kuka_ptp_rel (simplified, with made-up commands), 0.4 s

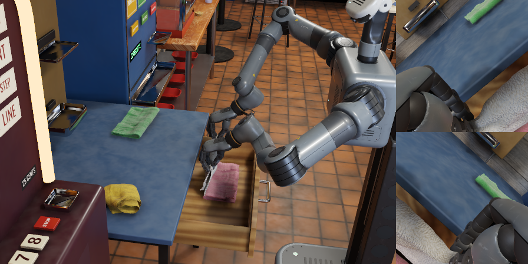R joints 92 67 -112 118 -150 46 -81, 526 -150 776, 14 1 -99, 98 11 15, 0, tips 17 35 124, 24 52 126, 6 52 125, -13 47 121. L joints 53 51 -85 119 10 -73 95, 526 47 770, 14 1 -99, -99 5 -14, 0, tips 17 -37 124, 24 -52 125, 6 -52 124, -13 -48 121. Torso joints 571. Base. Camera 403 1498 1705, 10 -87 -48, -99 -14 3

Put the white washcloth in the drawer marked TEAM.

R: PTP_REL {A1 -1.62, A2 -0.18, A3 -0.23, A4 1.00, A5 -1.19, A6 0.57, A7 1.08}
R: GRIP(0.0)
L: PTP_REL {A1 -1.71, A2 -0.35, A3 -0.96, A4 0.62, A5 -1.48, A6 -0.58, A7 0.80}
